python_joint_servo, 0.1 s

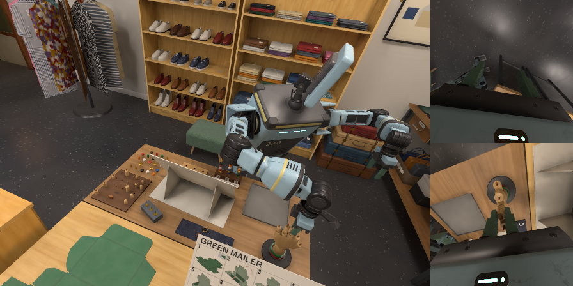R joints 133 31 -109 82 -74 85 -3, 571 -201 994, -2 -4 -100, 77 -64 1, 16. L joints 135 80 -98 122 99 -98 -70, 388 392 1014, 1 0 -100, 93 -37 1, 71. Torso joints 417. Base. Camera 884 -680 1703, -75 28 -60, 27 96 10
right.servo_j([2.329, 0.540, -1.908, 1.436, -1.291, 1.490, -0.044])
right.gripper.move(0.016)
left.servo_j([2.363, 1.400, -1.711, 2.133, 1.723, -1.704, -1.215])
left.gripper.move(0.071)
torso.move(0.417)
base.move(0.000, 0.000, 0.000)

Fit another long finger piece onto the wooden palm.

right.gripper.move(0.026)
